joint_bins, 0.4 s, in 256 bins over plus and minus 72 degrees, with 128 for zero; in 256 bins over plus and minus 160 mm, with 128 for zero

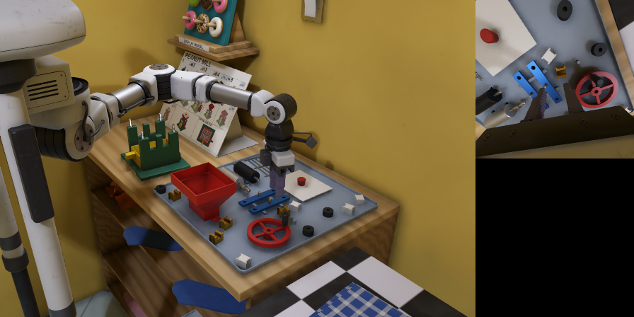R joints -27 92 92 104 89 88 -50, 696 -208 83, 0 0 -100, -44 -90 0, 34. Torso joints 627. Base. Camera -77 -887 693, 61 65 -46, 73 -68 1

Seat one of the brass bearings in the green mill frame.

133 127 129 122 128 128 129 79 128 128 128 128
